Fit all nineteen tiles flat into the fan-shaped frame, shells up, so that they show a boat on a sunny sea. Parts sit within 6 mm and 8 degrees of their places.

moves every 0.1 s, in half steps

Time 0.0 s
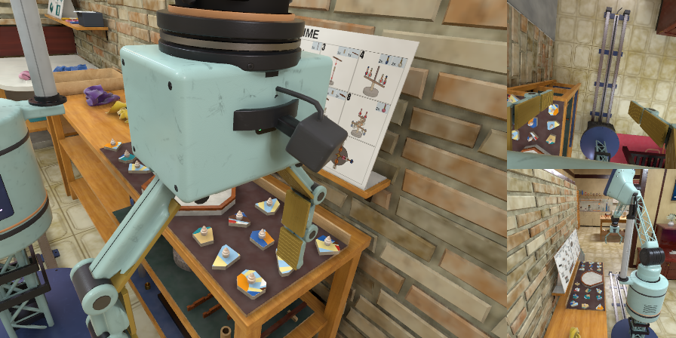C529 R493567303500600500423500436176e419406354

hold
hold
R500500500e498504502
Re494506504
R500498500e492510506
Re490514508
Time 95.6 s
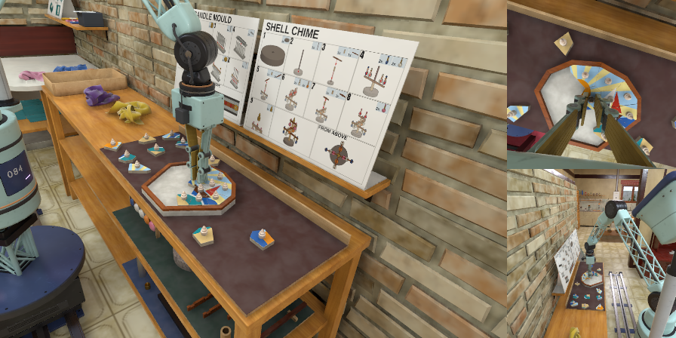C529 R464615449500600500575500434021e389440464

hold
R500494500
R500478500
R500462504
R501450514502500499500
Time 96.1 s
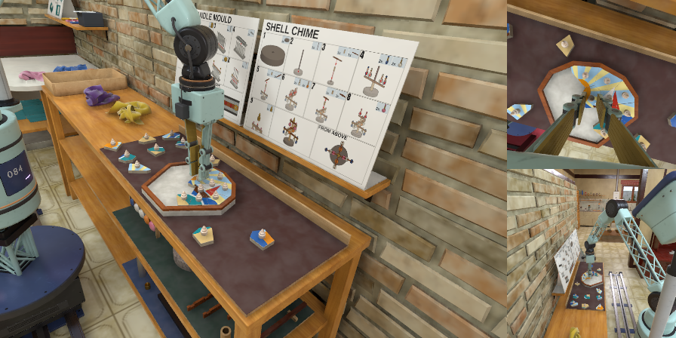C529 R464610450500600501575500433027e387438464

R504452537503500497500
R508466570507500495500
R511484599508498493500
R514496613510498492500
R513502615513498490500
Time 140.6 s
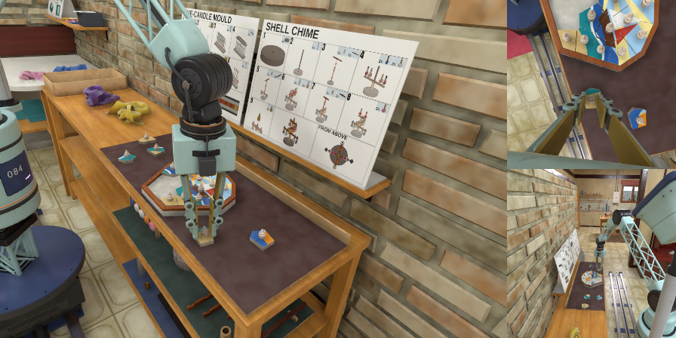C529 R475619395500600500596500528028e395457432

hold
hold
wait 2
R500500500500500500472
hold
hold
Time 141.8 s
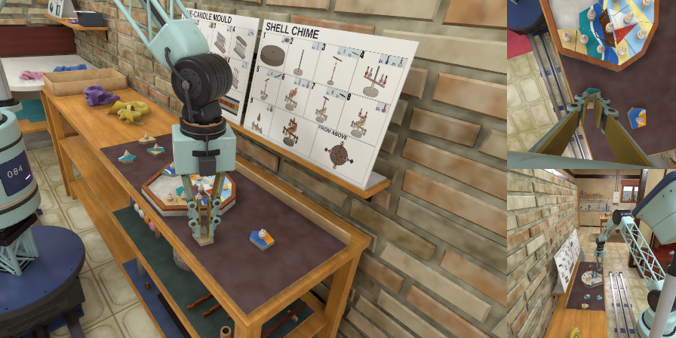C529 R475618395500600500596500528015e395456432

R497454503500504500500
R492434512500508500500
R478430526500524500500
R463442543501550502500
R455464554501566502500
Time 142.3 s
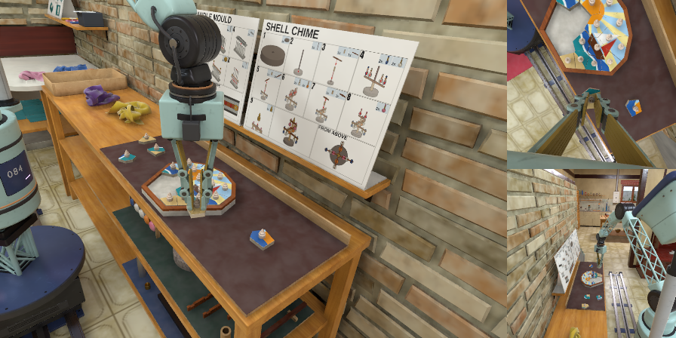C529 R469602402501600499600499500015e386444438

R450484559501572504500
R450496559503574503500
R451500560503574503500
R449498561503574503500
R446502564503574503500
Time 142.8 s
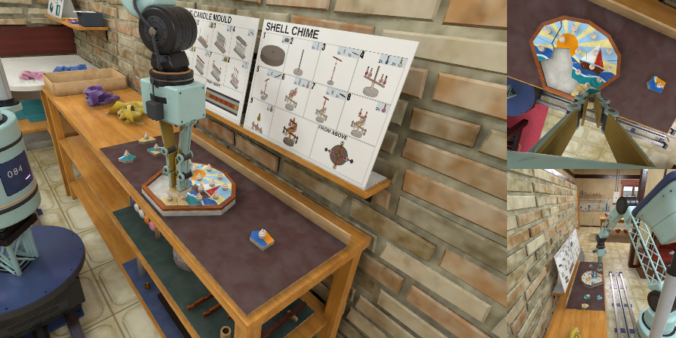C529 R457601417501600499580499440015e377434448

R443504568503572503500
R449516561503554503500
R458532547503530503500
R475538529503512503500
R488530513
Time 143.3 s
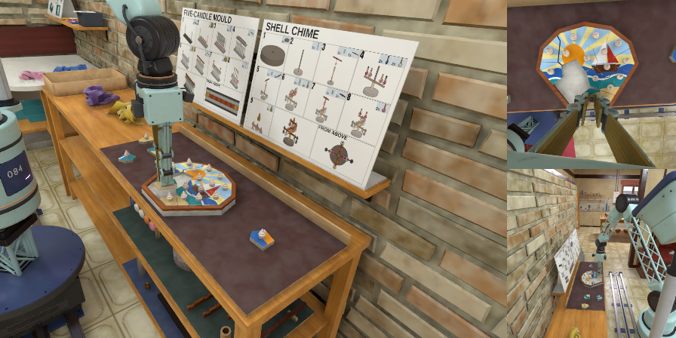C529 R444608431500600500548500412015e375430454

R497520503
R500514500
R500506500
hold
hold
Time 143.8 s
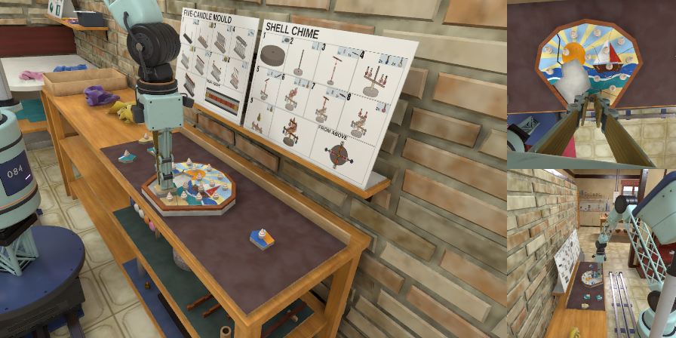C529 R444610432500600501548501412015e377432453

R500500500
hold
R500504500
R498508501
R498510501
R499510498
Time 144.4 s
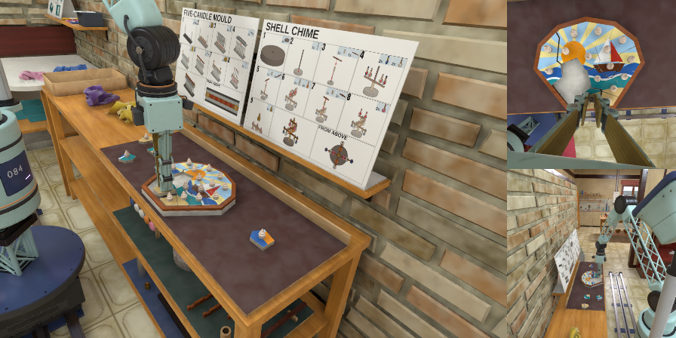C529 R444612432500600501548501412015e378432453

R501510497
R500510500
R502508499
R503508497
R505506496
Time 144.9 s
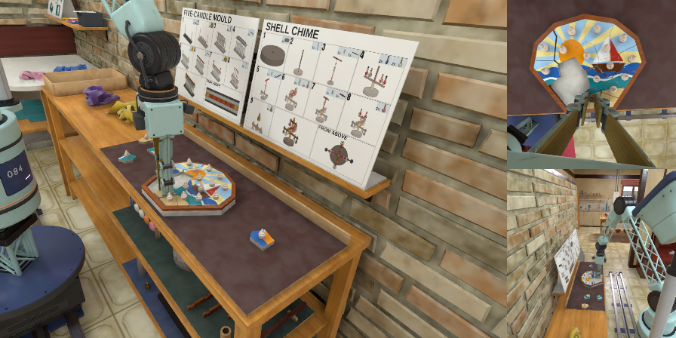C529 R445614431500600501548501412015e379434452

R503504497
R502502499
hold
hold
hold
R500500500500500500512
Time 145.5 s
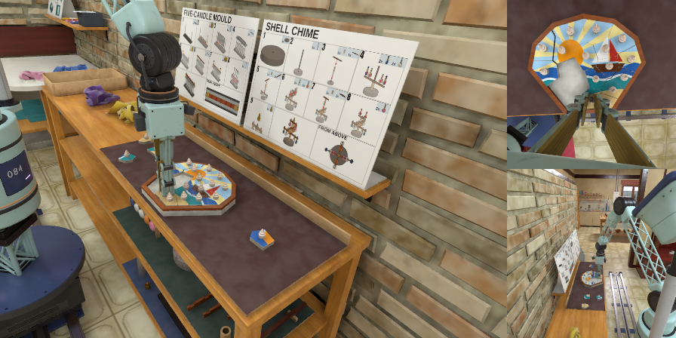C529 R445615431500600501548501412015e380434452

hold
hold
hold
R500496500
R500478500
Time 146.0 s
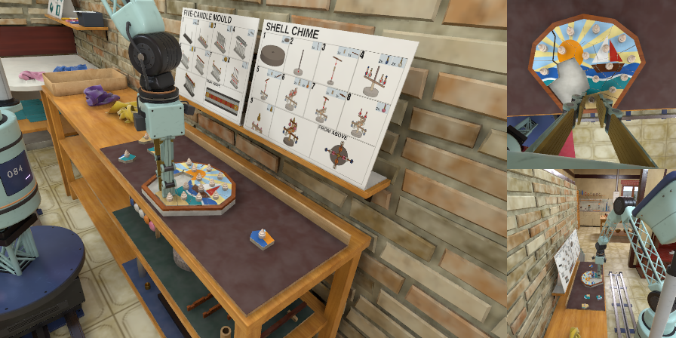C529 R445615431500600501548501412028e380434452

R505460496
R515448490
R535452480
R567466463
R597486446
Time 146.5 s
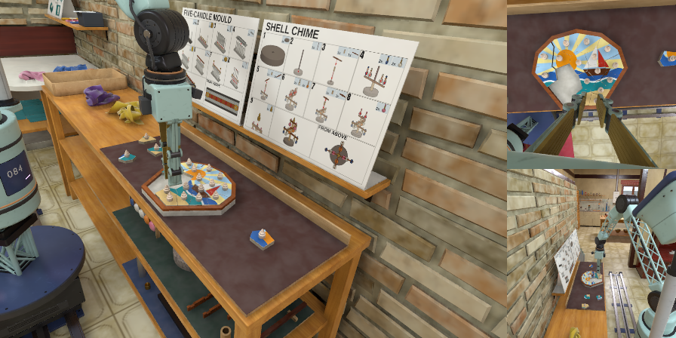C529 R453603426500600501548500412028e377432452

R613498438
R617502437
R619504436
R620506433496498495500
R620504433
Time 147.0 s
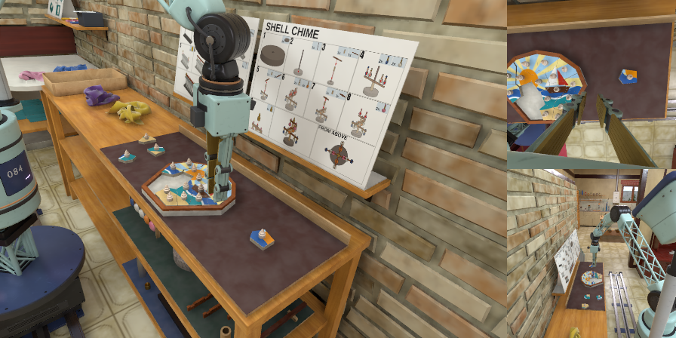C529 R484602409498600501549502413028e395452442

R616506435
R604518442
R584528456498498494500
R552534475
R525534488
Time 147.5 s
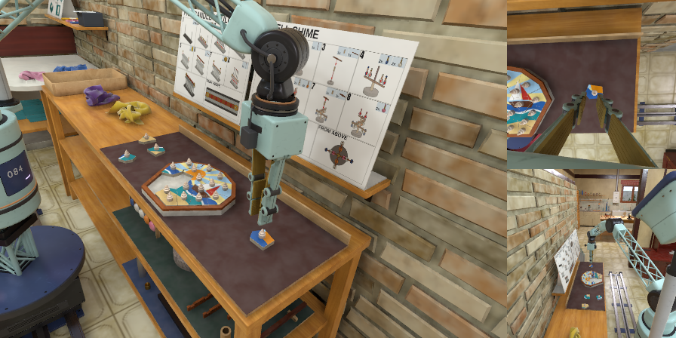C529 R508606395497600501550502413028e409475434

R509524496
R504514499
hold
hold
hold
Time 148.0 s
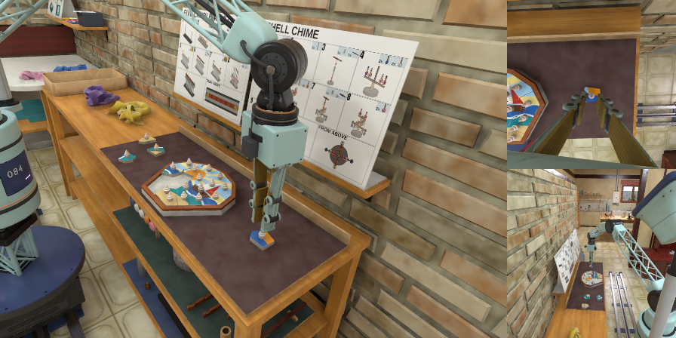C529 R510610395500600500550500413028e410476434

hold
hold
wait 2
R501510502
R499522503
R499530503
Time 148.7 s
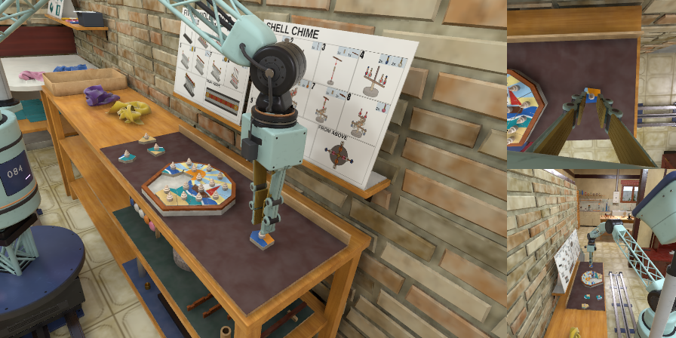C529 R510612395500600500550500413028e410477434

R499530503
R501526502
R500520500
R500512500
R500508500
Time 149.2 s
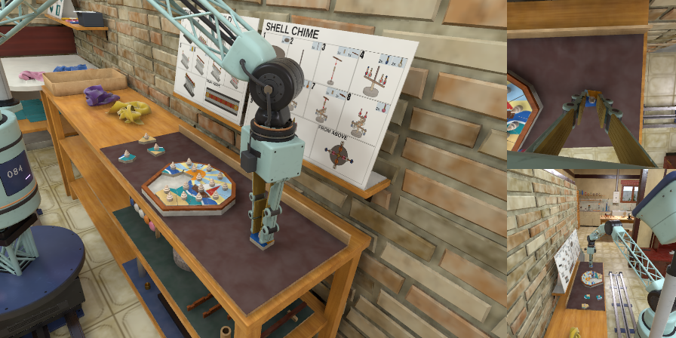C529 R510618395500600500550500413028e412480433

hold
hold
hold
R500500500500500500472
hold
hold
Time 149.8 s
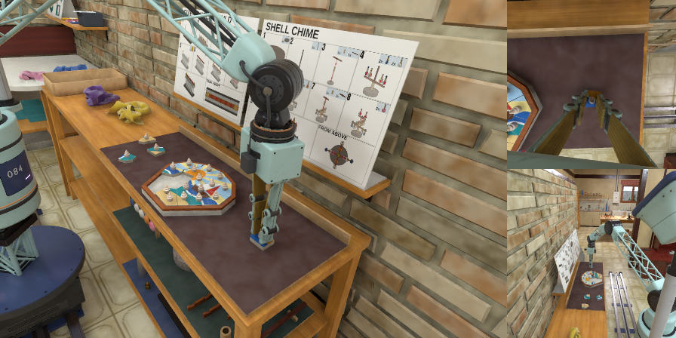C529 R510619395500600500550500413026e412480433

hold
hold
hold
R500490500
R500472500
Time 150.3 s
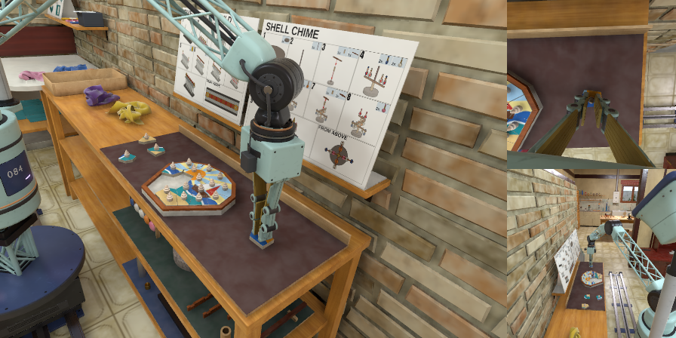C529 R510617395500600500550500413015e412480433

R493448505
R484428515500498500500
R468428532501492502500
R448446553501486502500
R429472571501480502500
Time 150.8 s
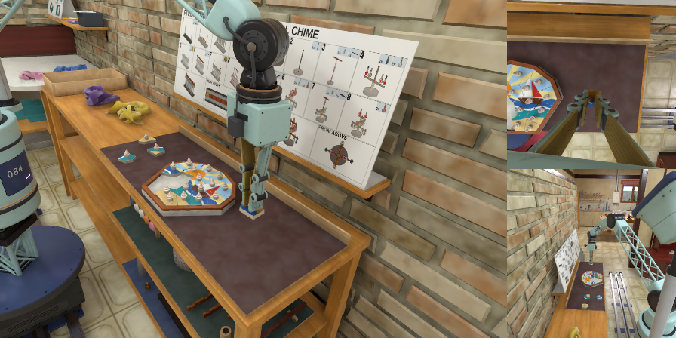C529 R503602402501600500555499416015e403464439

R415486583501476504500
R409494590501476504500
R406500593502474506500
R406500593502474506500
R408500593502474506500
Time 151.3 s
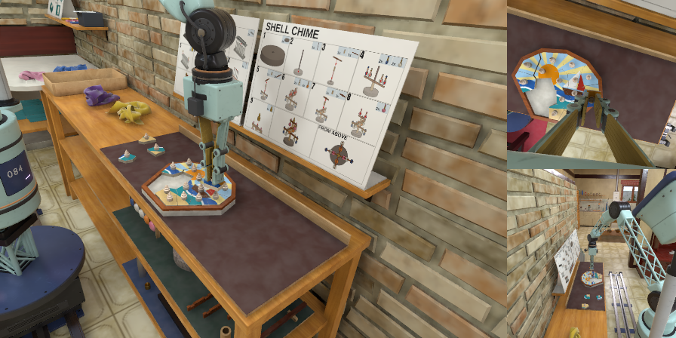C529 R475601429503600499575497434015e388441453

R407498591502476506500
R408500593503476507500
R417510583505482507500
R432526568504490505500
R453536544504494505500
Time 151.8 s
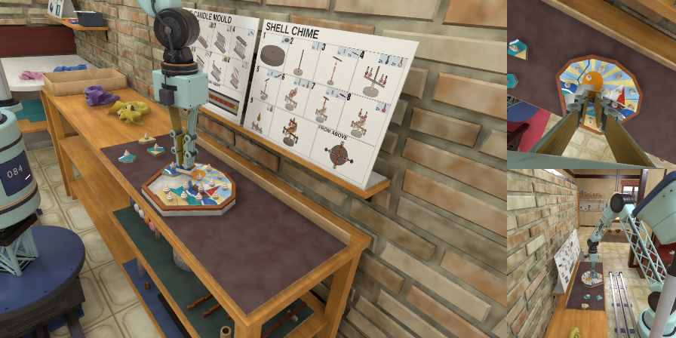C529 R455603450502600499584498446015e378430466

R477536524
R492528507
R499520503
R500510500
hold
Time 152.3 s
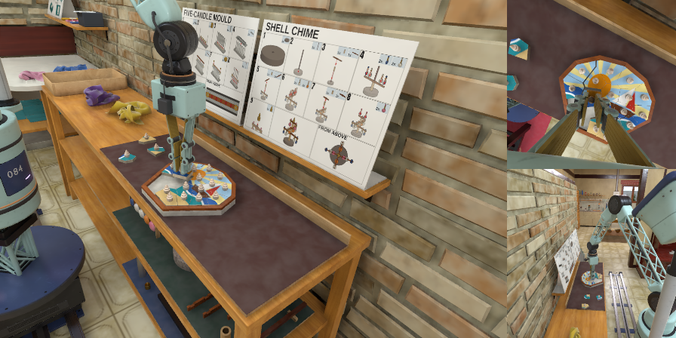C529 R451610453500600500585501447015e381432466

hold
R500500500
R500506500
R500510500
R500510500
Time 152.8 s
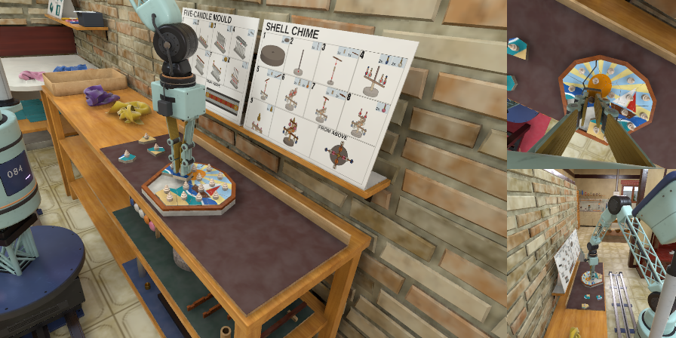C529 R451612453500600500585500447015e381433466

R500510500
R500510500
R501510502
R500508504
R500508506
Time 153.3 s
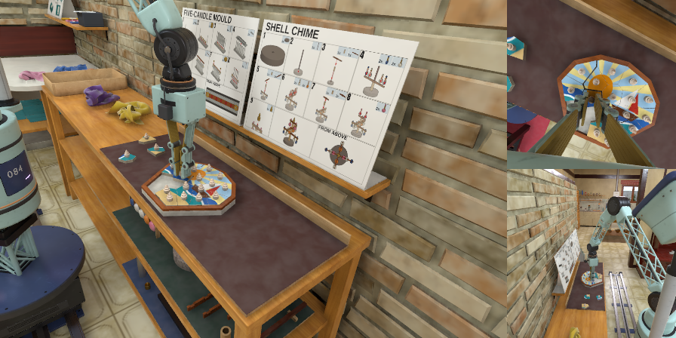C529 R451614453500600500585500447015e383434466

R501506504
R501504504
hold
hold
hold
R500502500500500500512
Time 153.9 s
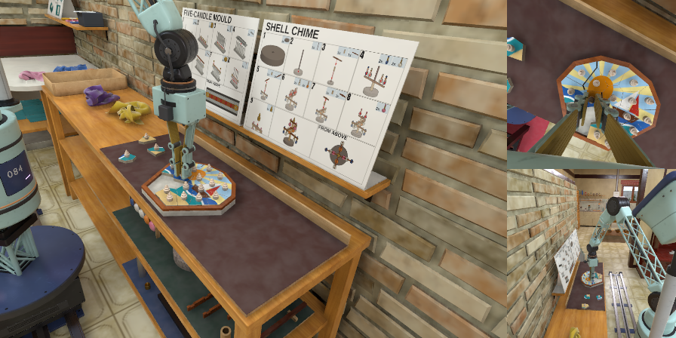C529 R452615454500600500585500447015e384434466

hold
hold
hold
hold
R500500500
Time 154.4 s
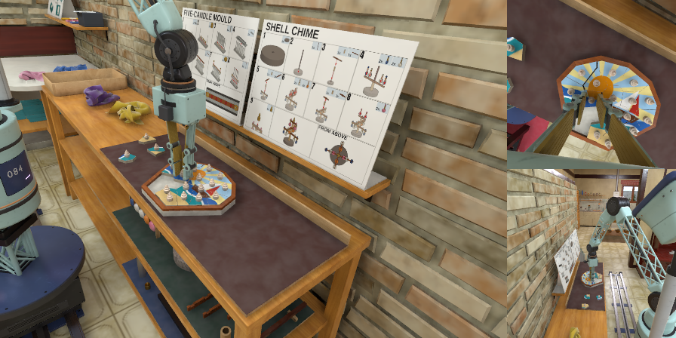C529 R451615454500600500585500447028e384435466

R500490500
R500472500
R495454509
R487448520
R470454544
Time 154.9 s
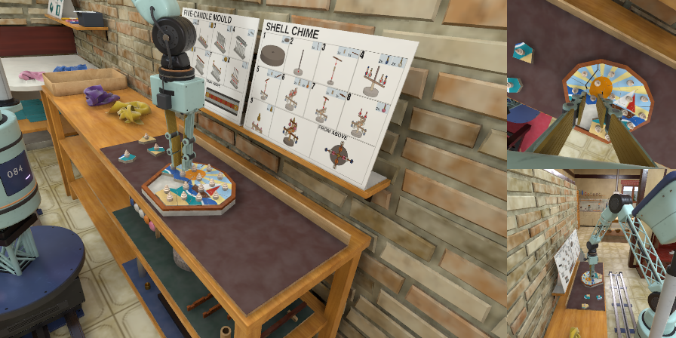C529 R450606456501600500585500447028e378429469

R451472573501498502500
R436488599501496502500
R428496610501496502500
R424498612501496502500
R426500611503496501500
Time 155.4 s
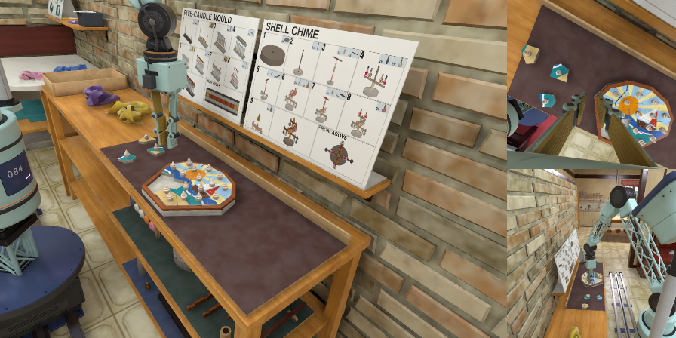C529 R433602482501600498586498449028e366420484

R430506605503496503500
R436516594504496505500
R454526570504496505500
R474530538
R489528515505498502500
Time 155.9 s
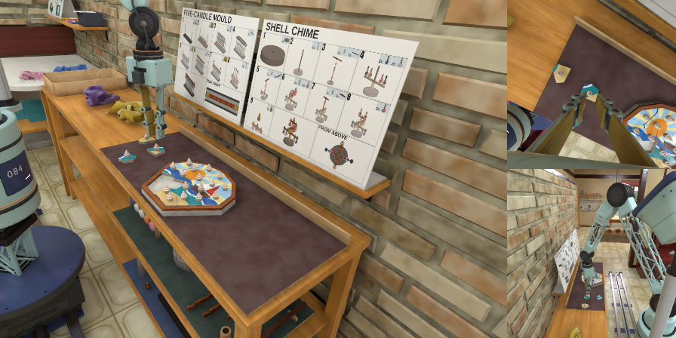C529 R419606503501600498588498452028e363418498

R497520503
R500510500
R500504500
hold
hold
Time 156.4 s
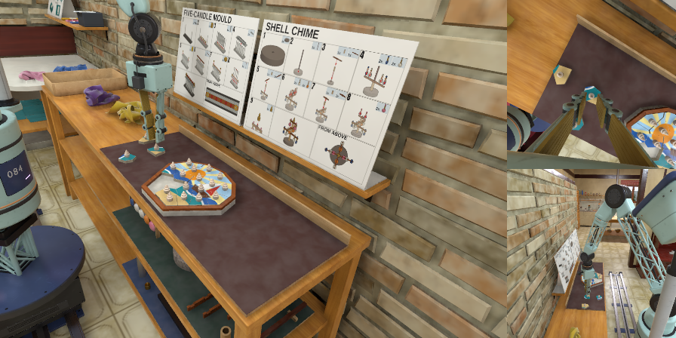C529 R418610504501600500588499453028e365420497

hold
R500510500
R500522500
R500530500
R500528500
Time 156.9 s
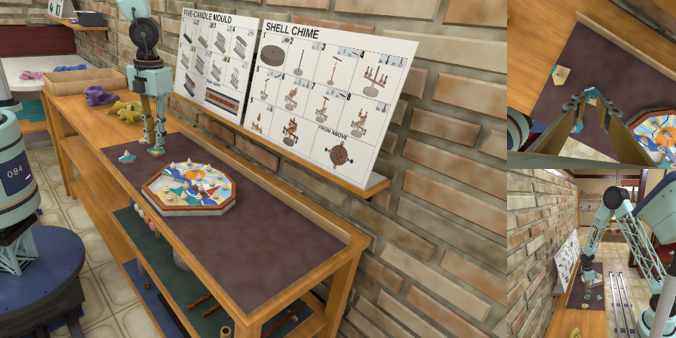C529 R418614504500600500588500453028e369422498

R500526500
R500520500500500500500
R500514500
R500508500
hold
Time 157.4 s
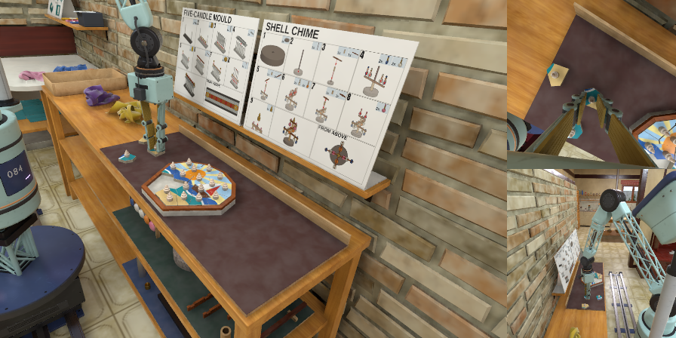C529 R418619504500600500588500453028e373425498

hold
R500500500500500500472
hold
hold
hold
hold
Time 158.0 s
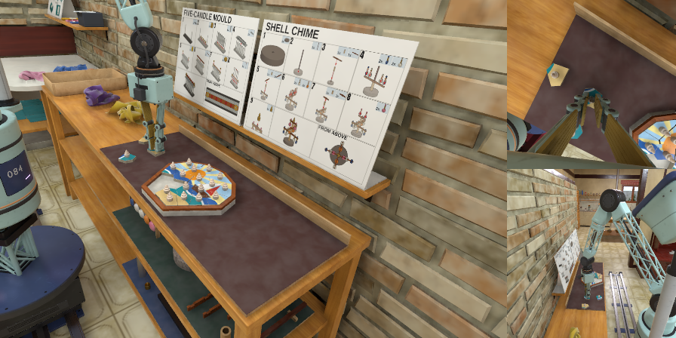C529 R418619504500600500588500453016e373425498

hold
R500496500
R500484500
R502466499
R504444490500504500500
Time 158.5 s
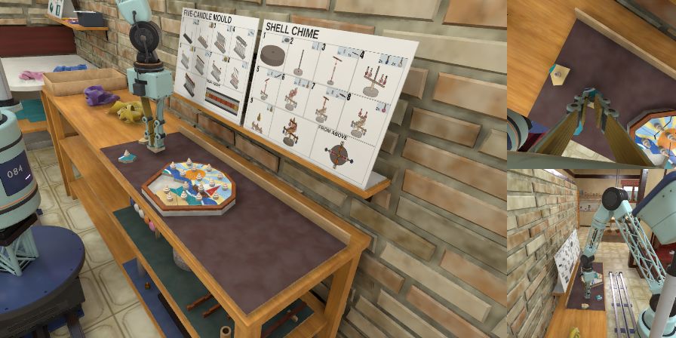C529 R418614504500600500588500452015e370423498

R508430477500512500500
R515436455501532502500
R525454432501552502500
R534478407501564502500
R538494390498570501500
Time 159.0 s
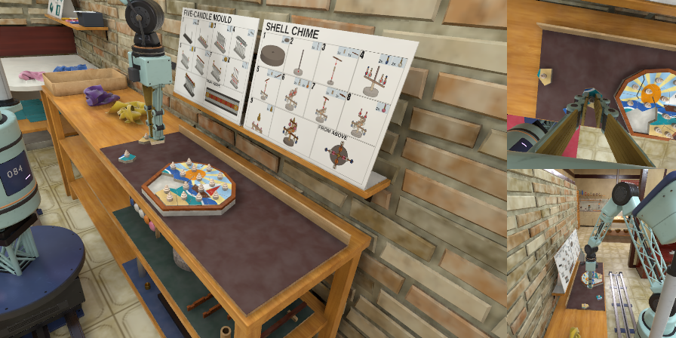C529 R425601486500600502560502420015e361417487

R542502382496572501500
R542500382496572500500
R541504385494568500500
R538510390494560500500
R532524412495540498500
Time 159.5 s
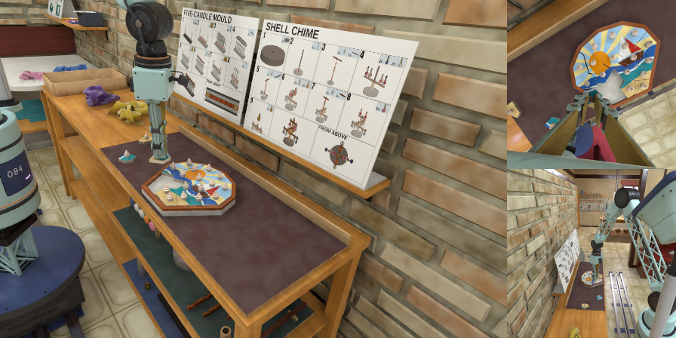C529 R436602456499600503503503400015e367422469

R521536438495520498500
R512538465
R505530485
R501520497
R500512500
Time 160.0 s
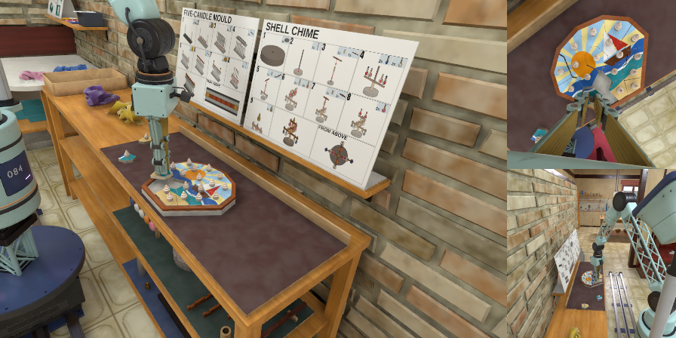C529 R438610450500600500498500400015e374427464

hold
hold
hold
R500504500
R500508500
R500510500
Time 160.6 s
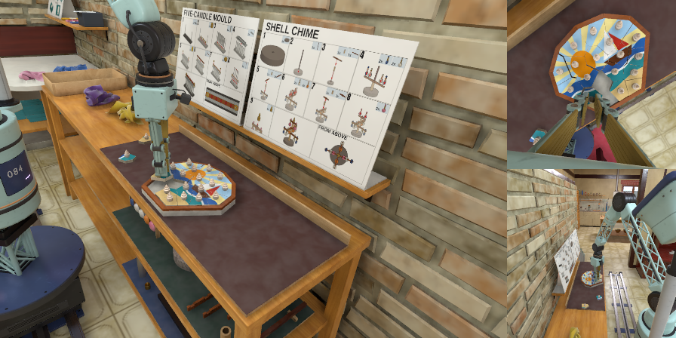C529 R438611450500600500498500400015e375428464

R500510500
R500510500
R500510500
R498510501
R498508505
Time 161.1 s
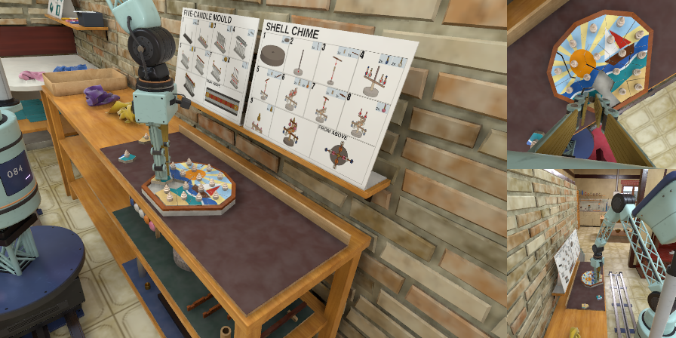C529 R438614450500600500498500400015e377429463

R498506507
R498504507
R500502504
hold
hold
R499502503500500500512
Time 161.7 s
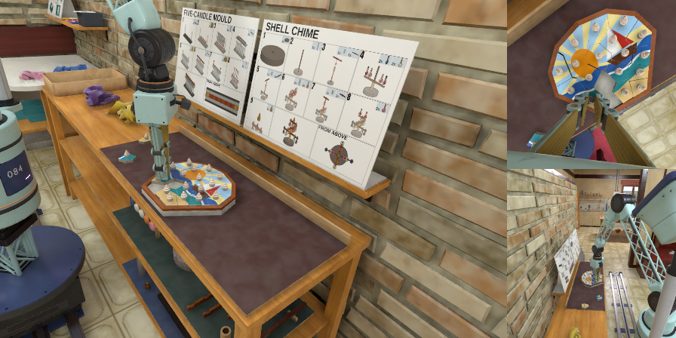C529 R438615451500600500498500400015e377430464

hold
hold
R502500499
R502500499
R500484500
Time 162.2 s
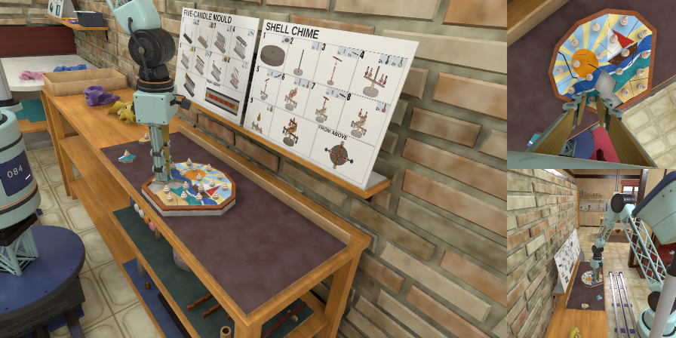C529 R438615451500600500498500400028e377430464

R498466501
R496452510
R491450525
R476460555501498502500
R461476582
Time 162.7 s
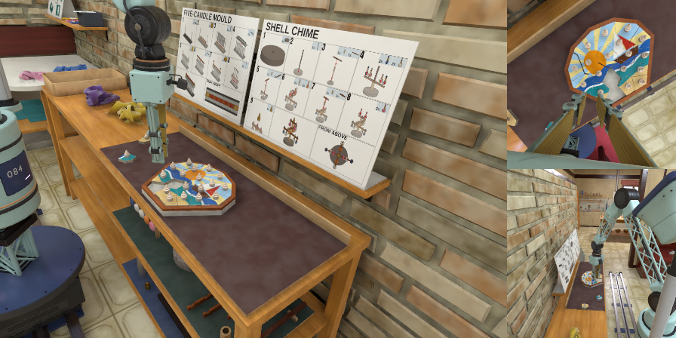C529 R434603460500600500499500400028e368422469

R452490603500496500500
R446496614501494502500
R446500618503494501500
R446502618503494503500
R445500616503494503500
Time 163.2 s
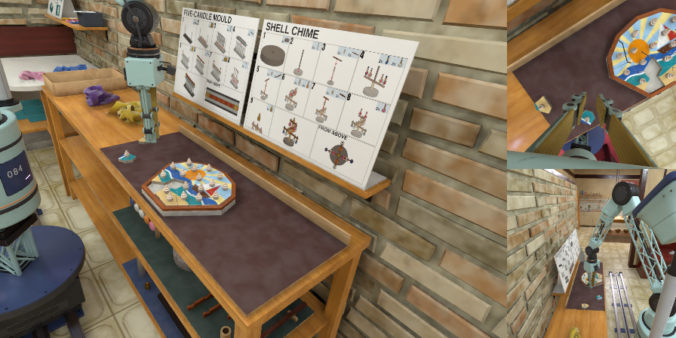C529 R419602491501600498503498400028e360416488

R446502618505494502500
R446502618505494502500
R447500616505494502500
R451510603506494504500
R460522585506496504500
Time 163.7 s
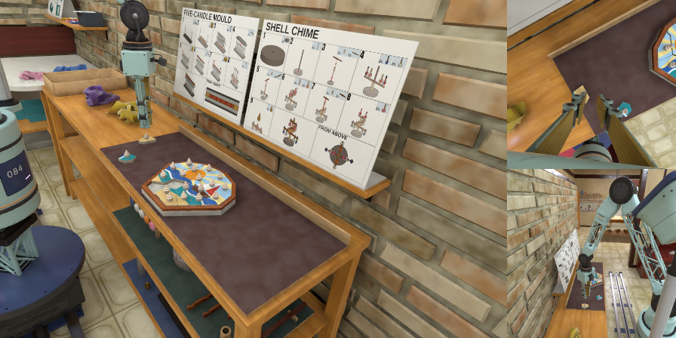C529 R406603519501600497508497400028e353414506

R476532553506496504500
R486530525
R497524508
R500516504
hold
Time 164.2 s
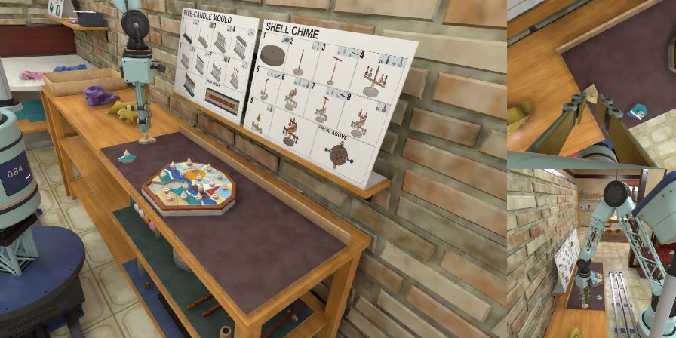C529 R403610526500600499510499401028e357417512

hold
hold
hold
hold
hold
hold
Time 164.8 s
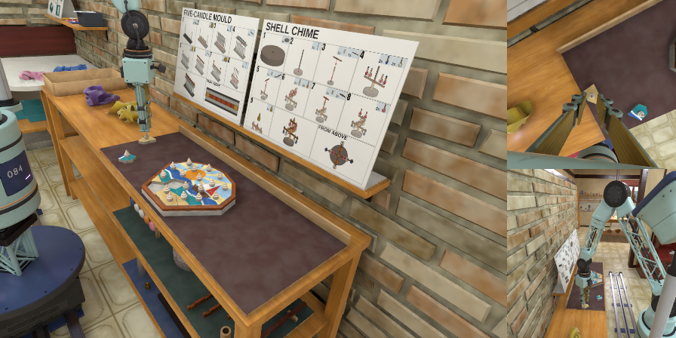C529 R403610527500600500510500401028e358417512

R502510499
R502522499500502500500
R504530499
R502530499500502500500
R502526499
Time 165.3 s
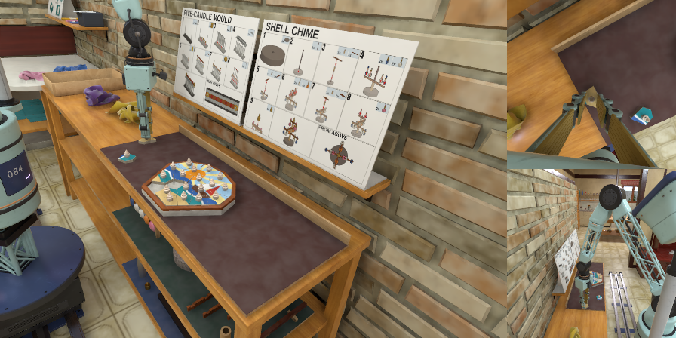C529 R404616526499600500509500400028e363421513

R500518500
R499512498
R500508500
hold
hold
